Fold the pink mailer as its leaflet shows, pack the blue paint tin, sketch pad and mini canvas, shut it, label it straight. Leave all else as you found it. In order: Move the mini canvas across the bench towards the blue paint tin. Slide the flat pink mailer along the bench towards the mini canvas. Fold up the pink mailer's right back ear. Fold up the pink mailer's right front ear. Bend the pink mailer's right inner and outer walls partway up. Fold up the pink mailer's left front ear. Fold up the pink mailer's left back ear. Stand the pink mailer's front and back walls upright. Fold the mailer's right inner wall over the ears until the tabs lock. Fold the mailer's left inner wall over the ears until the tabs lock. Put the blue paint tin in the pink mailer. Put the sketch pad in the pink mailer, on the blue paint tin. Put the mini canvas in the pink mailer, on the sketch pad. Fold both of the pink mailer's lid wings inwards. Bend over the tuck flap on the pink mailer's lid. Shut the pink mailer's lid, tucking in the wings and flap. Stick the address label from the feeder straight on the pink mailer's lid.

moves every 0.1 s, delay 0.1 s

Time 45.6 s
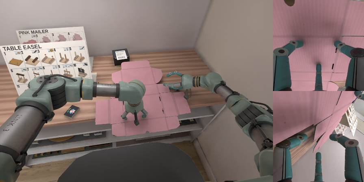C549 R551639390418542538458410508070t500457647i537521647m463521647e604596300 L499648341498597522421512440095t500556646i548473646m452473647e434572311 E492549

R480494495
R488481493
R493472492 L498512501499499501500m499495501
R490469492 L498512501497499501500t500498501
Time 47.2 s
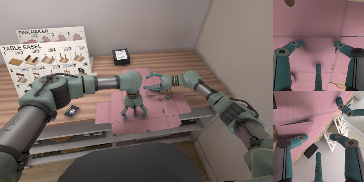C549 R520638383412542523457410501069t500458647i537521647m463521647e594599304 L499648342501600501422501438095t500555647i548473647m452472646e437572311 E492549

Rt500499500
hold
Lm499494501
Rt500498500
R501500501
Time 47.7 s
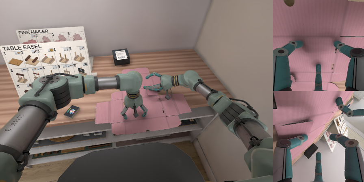C549 R520638383412542523457410500069t500458647i537521647m463521647e594599304 L498648342501600501422501438095t500555646i548472646m452472646e437572311 E492549

R501501501
Lt500499501
hold
Rt500498500 Lm498494501
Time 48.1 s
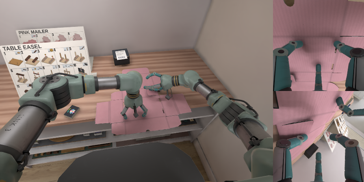C549 R520638384412542523457410501070t500458646i537521647m463521647e594599305 L498648342501600501422501438095t500555647i548472646m452472647e437572311 E492549

hold
R503499501499501499500
R522494504496505499500 Li499495501
R542488507493509498500t500497500 Lt500500499
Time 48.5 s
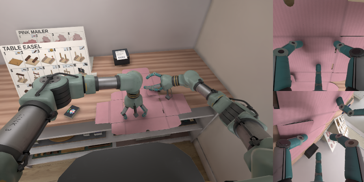C549 R521638384413542523457410501070t500457646i537521647m463521647e594599305 L498648342500600501421501438095t500555647i548472646m452472647e437572311 E492549

R554486500492511498500
R551487488493510497500t500499500e544481480
R543492468495508497500t500501500e551483468
R536494453496506497500e554482459
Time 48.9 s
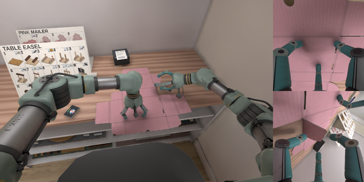C549 R539634383417548530455412515071t500455646i537521647m463521647e606594300 L498648342501600501421502438095t500555646i548472646m452472647e437572311 E492549

R531497443497504497500e552482453 L499512498t500500501
R530498441498504497500e548477453 Lm498494500
R527501441499502497500e541477454
R525505440
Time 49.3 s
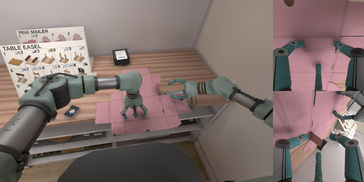C549 R551633363422552534453415521071t500456646i537521647m463521647e625586284 L498648342501600501421501438095t500555647i548472646m452472647e437572311 E492549

R522507439500498499500 Lt500501500
R521510440500497500500 Li499494502
R517515447500497501500
R513522457500498502500
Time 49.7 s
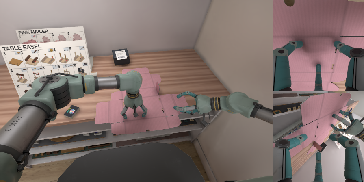C549 R559636341422553533451415520071t500456646i537521647m463521647e637578268 L498648342501600501421501438095t500555647i548472646m452472646e437572311 E492549

R503527472501499503500
R494527484501499504500
R482518494502499504500
R475506497501500504500e493515504
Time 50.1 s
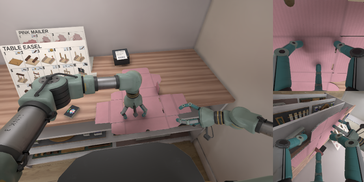C549 R560645332419549532454413519071t500456646i537521647m463521647e638580260 L498648342501600501421501438095t500555647i548472647m452472646e436572311 E492549

R478488499501500502500 Li499494501m498493501
R485473499
R489465499
R485466498t500501500 Lt500502500i500494500
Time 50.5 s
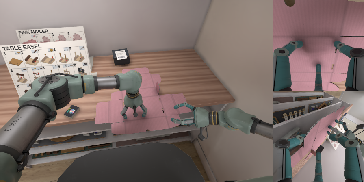C549 R553640331418547533456412518071t500456646i537521647m463521647e638581261 L498648342501600501421501438095t500555647i548472647m452472646e436572311 E492549

R478471497 Lt500502501
R471477496
R466486495t500502500
R463495495t500503501
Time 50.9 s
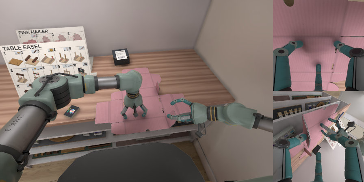C549 R545631330418547533456412518071t500456646i537521647m463521647e639575265 L498648342501600501421501438095t500555647i548472646m452472647e437572311 E492549

R464505495 Lt500502500
R466512495
R470520496
R475525496t500500499
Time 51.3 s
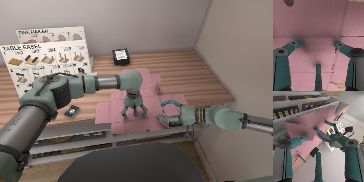C549 R533633328418547533456412517069t500458647i537521647m463521647e636577272 L498648342500600501421501438095t500555647i548472646m452472647e437572311 E492549

R485520498
R496509499 Lt500503500
R517492502500502499500t500498500e509480499
R536482504499504498500
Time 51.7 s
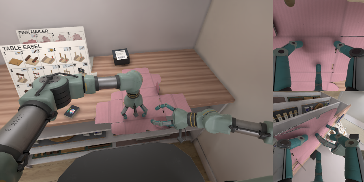C549 R529639327418547533456412518068t500459646i537521647m463521647e632585274 L498648342500600501421501438095t500555647i548472646m452472647e437572311 E492549

R547477506499506496500t500497500
R546480506497507495500 Lm497493501
R537488506496508494500t500499500
R529496507495509492500
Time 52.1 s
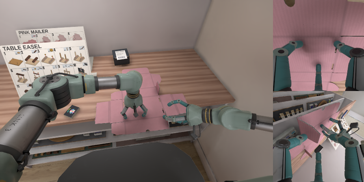C549 R545632330423552537454414523070t500456646i537521647m463521647e638571270 L498648342500600501421501438095t500555647i548472646m452472647e437572311 E492549

R524503507495511492500 Lt500503499
R526507509495513490500 Li499494501
R529512510494515490500
R531517512493517491500 Lt500499500
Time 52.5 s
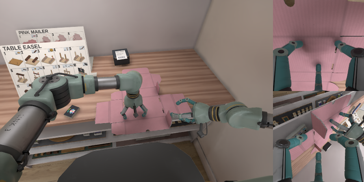C549 R555633332435562544449421535070t500456646i537521647m463521647e641566266 L498648342501600501421502438097t500558646i548472646m452472647e437572311 E492549

R531523513493519493500 Lt500498501
R529525512495518495500 Lt500497501
R527524513499517498500
R521519516505514503500 Lm497493500
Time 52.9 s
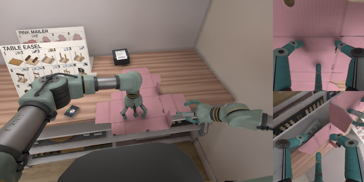C549 R566642337451570552452429551070t500456646i537521647m463521647e641568265 L498648342501600501421501438097t500558646i548472646m452472647e437572311 E492549

R514513519509510508500 Lt500496500
R507506524513504510500 Li500494501
R502497527513500510500 Li500494502
R497479522507500506500
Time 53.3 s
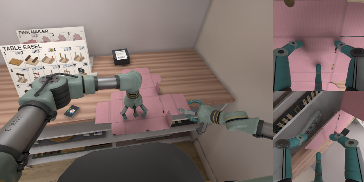C549 R571646345451559564464419547070t500457646i537521647m463521647e640575262 L498648342501600501421501438096t500557646i548472646m452472646e437572311 E492549

R493462514500501502500 Lt500496501
R489451508496503498500
R484452504494504497500t500501500 Li500494501
R477455503493504497500 Lt500497500i499498501m500500501
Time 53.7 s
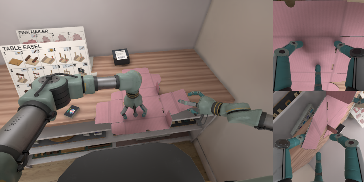C549 R569633350451557566467418547071t500456646i537521647m463521647e640571264 L498648342501600500421501438097t500556647i548472647m450469646e436572311 E492549

R471458502493504498500t500502500 Lt500495500i494503500m506506501
R465462502493504498500t500503500 Lt500491499i490506499m511509500
R460468501493504498500 Lt500489499i488507499m513509500
R456474501493504498500 Lt500490500i489506500
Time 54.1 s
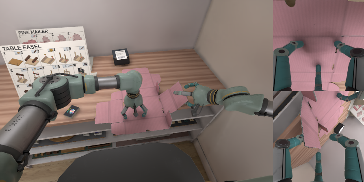C549 R559619351456564563468423556071t500456647i537521647m463521647e639568269 L498648342501600501421501438095t500555646i547474646m450471646e437572311 E492549

R453480500494503498500t500503500 Lt500495500i492503500m510506500
R453486499495501499500 Lt500498501i496501501m506503501
R454492497497498502500 Lt500499501i498500501m503502501
R458497496498494505500 Lt500501500i500499501m501501501
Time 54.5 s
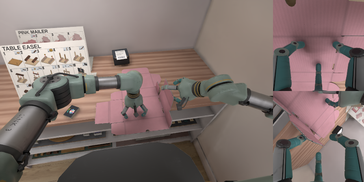C549 R542612350459569559468428562070t500457647i537521647m463521647e630576283 L499648342500600501421501438087t500552646i544475646m455474646e437572311 E492549

R463500495499491506500 Lm500500501
R476501496500493505500 Lt500502500i501498501
Lm499500501
Rt500499500 Li502498501
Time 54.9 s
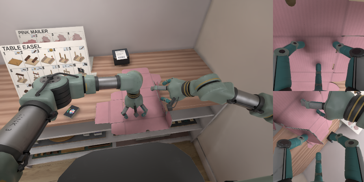C549 R531612349450567554467427560069t500459647i537521647m463521647e624581289 L499648342501600501421501438087t500552646i545475646m455474646e437572311 E492549

R499499500 Lm499499501
Lt500503501
hold
Rt500499500 Lm498499501
hold
R498500499 Lt500503500
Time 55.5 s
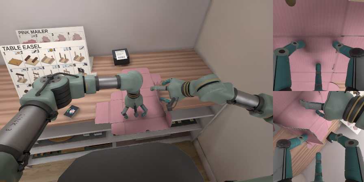C549 R530612349449567554468427560069t500458647i537521647m463521647e624582289 L499648342500600501421501438087t500552646i545475646m455474646e437572311 E492549

Rt500498500
hold
hold
R500499499t500498500m499500500
R507496493500500499500t500489500i508505500m492505500
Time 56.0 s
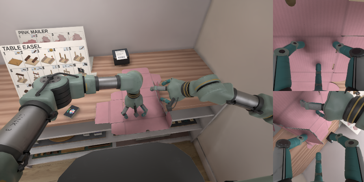C549 R530612349449567555468427560070t500457646i537521647m463521647e624582289 L499648342500600501421501438087t500552646i545475646m455474646e437572311 E492549

R516494486500500498500t500478500i515509500m485509500
R522492480500500497500t500468498i520512500m480512500
R524492478500500496500t500472497
R523492479500500496500t500486497i509505499
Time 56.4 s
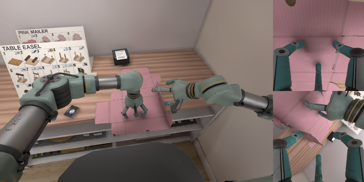C549 R535611345450568555466427560103t500437647i550529647m450529647e628578285 L499648342500600501421501438087t500552646i545475646m455474646e437572311 E492549

R521492481500500496500t500503501 L497511497
R509493488497496493500t500509502 L498505498
R495493495494492489500t500508502 L499497499
R484494501491489486500t500505501 L497487499499499499500i503498501
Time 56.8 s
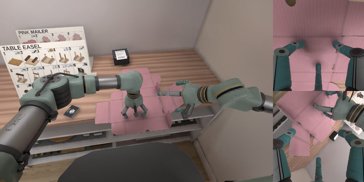C549 R543609338454571554462430560122t500427646i558534647m442534647e634571279 L499648342500600501421501438088t500552646i544475646m455474646e437572311 E492549

R481494502490488485500 L493477499499499497500t500502500i504498500m497499500
R481493501490487485500t500501500 L487475497499497491500t500501500
R481493500491487485500 L482481495499496485500i501499500
R481496501491488485500 L479490495499495481500
